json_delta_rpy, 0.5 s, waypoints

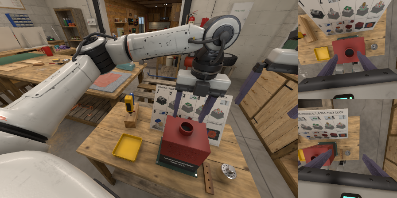R 542 -178 356, 0 0 -100, 0 -100 0, 128. L 441 34 298, 1 1 -100, 20 -98 -1, 80. Base. Camera 146 41 576, 70 38 -61, 47 -88 0

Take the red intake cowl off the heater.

{"right": {"position": {"x": 0.0, "y": 0.4, "z": 0.0}}, "left": {"position": {"x": -2.8, "y": -8.0, "z": -8.6}, "rotation": {"roll": -0.3, "pitch": 0.0, "yaw": 0.0}}, "base": {"forward": 0.0, "left": 0.0, "turn_left": 0.1}}
